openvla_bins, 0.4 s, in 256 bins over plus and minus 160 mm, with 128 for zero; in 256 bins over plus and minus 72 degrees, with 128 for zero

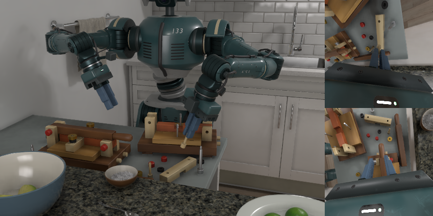R -161 -13 1134, 44 89 14, -25 27 -93, 30. L 77 72 1049, -32 86 40, 55 51 -66, 6. Base. Camera 543, -1 -95 -31

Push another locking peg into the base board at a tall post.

185 113 117 122 140 105 69 130 94 136 137 118 149 0 128 128 128
